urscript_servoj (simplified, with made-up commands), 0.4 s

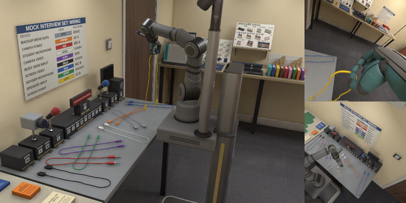R joints 56 -23 37 102 156 -91 -80, 318 -137 442, 19 -10 -98, -47 -88 0, 0, tips 15 31 91, 16 43 92, 6 37 54. Torso joints 579. Base. Camera -244 1471 806, 31 -88 -36, -94 -34 4
servoj([0.9770, -0.4057, 0.6400, 1.7753, 2.7147, -1.5853, -1.4019])
rq_move(255)
set_thumb([0.015, 0.031, 0.091])
set_index([0.016, 0.043, 0.092])
set_middle([0.006, 0.037, 0.054])
set_torso([0.579])
set_base([0.000, 0.000, 0.0000])

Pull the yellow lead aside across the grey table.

rq_move(253)
set_thumb([0.015, 0.035, 0.089])
set_index([0.017, 0.039, 0.090])
